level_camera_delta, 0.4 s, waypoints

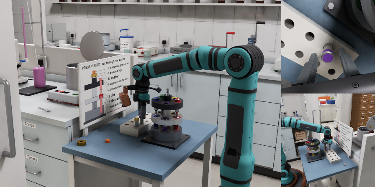R 12 552 1660, 0 100 0, 28 0 -96, 43. Camera 1442, 0 26 97, 100 -1 0

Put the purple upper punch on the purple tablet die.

R500499500501500500457
